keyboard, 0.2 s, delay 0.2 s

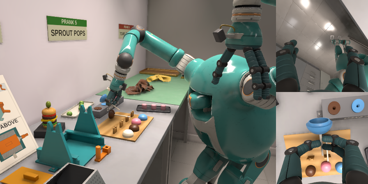R -125 345 1048, -30 94 14, 37 -2 93, 1, tips 0 -11 129, 12 7 130, -12 7 130. L 242 117 532, 0 100 0, -35 0 94, 126, tips 0 75 145, 12 -74 147, -12 -74 147. Base. Camera 1283, 1 26 97, 100 -3 0

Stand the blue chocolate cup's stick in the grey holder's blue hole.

R> a7 r7 w20 i4 j8 x1
